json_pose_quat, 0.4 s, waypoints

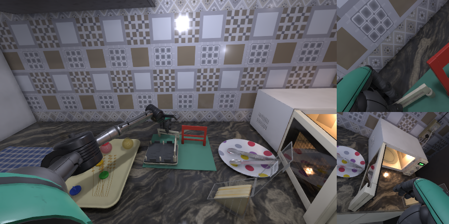R 428 -204 396, 0 0 -100, 100 0 0, 96, tips 15 -12 123, 21 106 124, 4 106 125, -13 107 122, -28 104 102. L 671 459 66, 15 4 -99, -95 -26 -15, 0, tips 16 -35 125, 24 -49 125, 5 -51 123, -13 -50 123, -27 -49 110. Base. Head 34 23. Camera 102 52 516, 74 52 -43, 56 -83 -3
{"right": {"position": [0.428, -0.204, 0.396], "rotation": [0.001, -0.707, -0.707, -0.003], "gripper": 0.096, "thumb": [0.015, -0.012, 0.123], "index": [0.021, 0.106, 0.124], "middle": [0.004, 0.106, 0.125], "ring": [-0.013, 0.107, 0.122], "little": [-0.028, 0.104, 0.102]}, "left": {"position": [0.671, 0.459, 0.066], "rotation": [0.058, -0.793, 0.604, -0.047], "gripper": 0.000, "thumb": [0.016, -0.035, 0.125], "index": [0.024, -0.049, 0.125], "middle": [0.005, -0.051, 0.123], "ring": [-0.013, -0.050, 0.123], "little": [-0.027, -0.049, 0.110]}, "base": [0.000, 0.000, 0.000], "head": [0.599, 0.398]}

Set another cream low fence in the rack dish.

{"left": {"position": [0.665, 0.459, 0.097], "rotation": [0.056, -0.775, 0.628, -0.049], "thumb": [0.018, -0.067, 0.111], "index": [0.019, -0.036, 0.119], "middle": [0.005, -0.049, 0.123], "ring": [-0.012, -0.045, 0.120]}}
